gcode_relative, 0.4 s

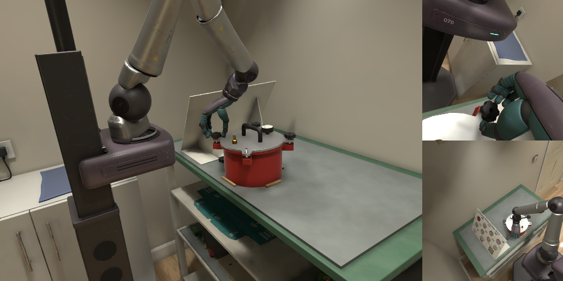R 336 16 157, 0 0 -100, -72 69 0, 39, tips 15 20 125, 22 74 125, 4 74 126, -13 75 122, -28 76 109. Base. Camera -138 -818 471, 45 83 -33, 86 -50 -8

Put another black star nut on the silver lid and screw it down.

G91 G1 X-0.1 Y0.3 Z-0.2 A0.0 B0.1 C-12.5 S27.8
M100 (thumb) -0.5 4.6 -0.5
M100 (index) -0.5 -7.6 0.0
M100 (middle) 0.0 -7.9 0.0
M100 (ring) 0.0 -7.1 0.0
M100 (little) 0.4 -7.2 0.0
